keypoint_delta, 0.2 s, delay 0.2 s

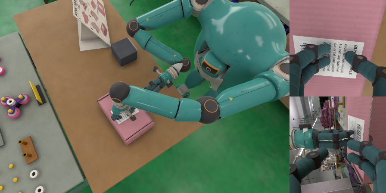R 40 735 348, -79 15 -60, 12 99 9, 29, tips 0 -24 145, 12 23 147, -12 23 147. L -57 782 260, 0 100 -1, -79 -1 -61, 22, tips 0 20 145, 12 -19 146, -12 -19 146. Base. Camera 1678, 5 91 41, 100 -5 0

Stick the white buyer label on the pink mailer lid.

R499500500501504500500495499t500500500i500500500m500500500 L481480523497500499504500504t500500500i500500500m500499500 B500500500
